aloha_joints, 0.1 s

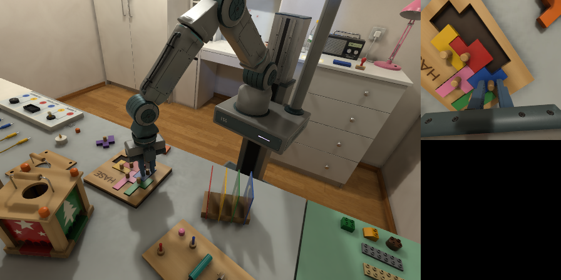R joints 2 45 -8 98 9 38 -85, 589 -74 36, 0 0 -100, -94 34 0, 21. Torso joints 482. Base. Camera 920 378 560, -68 -46 -58, -61 78 10
[0.034, 0.785, -0.142, 1.716, 0.162, 0.655, -1.484, 0.19, 0.482, 0.000, 0.000, 0.000]

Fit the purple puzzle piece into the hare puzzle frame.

[0.033, 0.767, -0.144, 1.718, 0.158, 0.670, -1.481, 0.19, 0.482, 0.000, 0.000, 0.000]
